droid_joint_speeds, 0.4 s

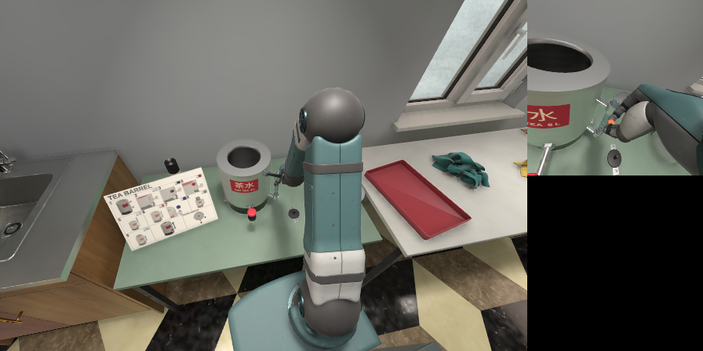R joints 14 31 128 -20 30, 556 -96 283, 20 26 -95, 79 -61 0, 1, tips 15 36 124, 16 58 125, 7 45 63. Torso joints 832. Base. Camera 14 148 990, 63 -21 -75, -32 -95 0

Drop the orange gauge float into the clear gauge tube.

[0.05, 0.01, -0.37, 0.36, 0.01, 1.00, 0.000, 0.000, 0.000, 0.000, 0.000, 0.000, 0.000, 0.000, 0.000, 0.000, 0.000, 0.000, 0.000]
